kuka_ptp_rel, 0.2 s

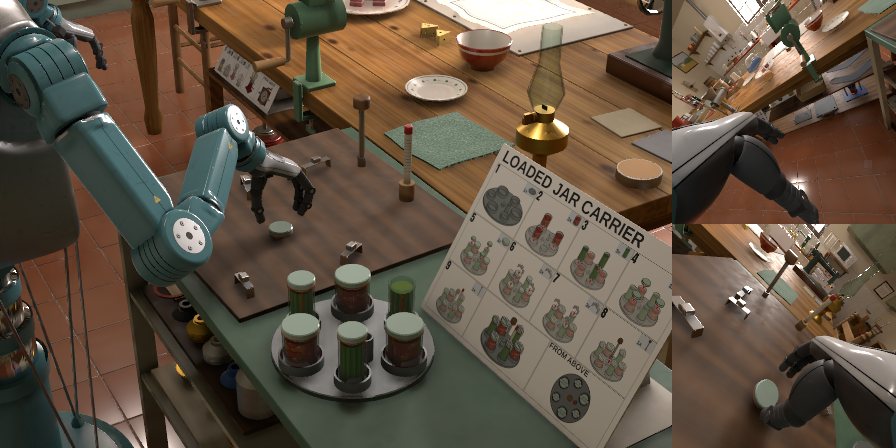R joints 13 43 -21 125 15 -85 52, 444 -294 60, 0 0 -100, 97 -26 0, 59, tips 15 10 125, 22 83 125, 4 84 125. L joints 15 15 11 132 11 -105 11, 435 333 137, 0 0 -100, -97 -23 0, 96, tips 15 12 123, 21 -106 124, 4 -106 125. Torso joints 297. Base. Camera -605 -1576 1036, 58 63 -52, 73 -68 -1

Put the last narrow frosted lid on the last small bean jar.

R: PTP_REL {A1 -1.57, A2 -0.61, A3 -0.67, A4 -2.01, A5 -1.82, A6 2.99, A7 0.16}
R: GRIP(54.9)
R: SET_thumb({thumb_x 0.0, thumb_y 3.2, thumb_z 0.0})
R: SET_index({index_x -1.0, index_y -3.2, index_z 0.0})
R: SET_middle({middle_x 0.0, middle_y -3.2, middle_z 0.0})
